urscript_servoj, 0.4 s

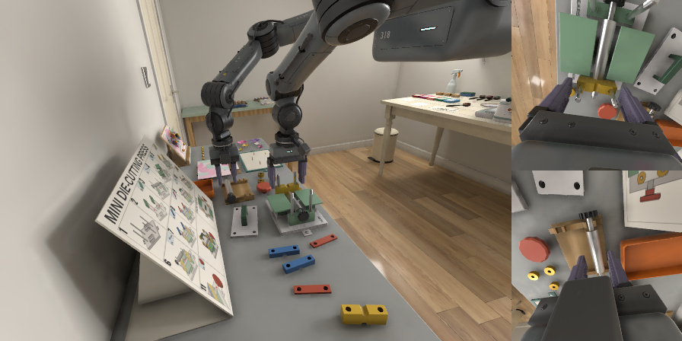R joints 81 20 -118 65 -58 4 49, 557 -186 59, 0 0 -100, 100 0 0, 40. L joints 83 -4 -118 86 -62 -5 91, 383 -57 84, 1 0 -100, 100 0 1, 86. Torso joints 596. Base. Camera 606 572 439, -18 -89 -42, -97 23 -7
servoj([1.4101, 0.3408, -2.0590, 1.1320, -1.0170, 0.0772, 0.8507]) # right
rq_move(146) # right
servoj([1.4524, -0.0744, -2.0582, 1.5030, -1.0874, -0.0938, 1.5864]) # left
rq_move(23) # left
set_torso([0.596])
set_base([0.000, 0.000, 0.0000])

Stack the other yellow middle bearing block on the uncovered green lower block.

servoj([1.4120, 0.3430, -2.0580, 1.1371, -1.0189, 0.0760, 0.8527]) # right
servoj([1.5646, 0.1436, -2.0220, 1.7717, -1.1276, -0.0954, 1.5415]) # left
set_torso([0.595])
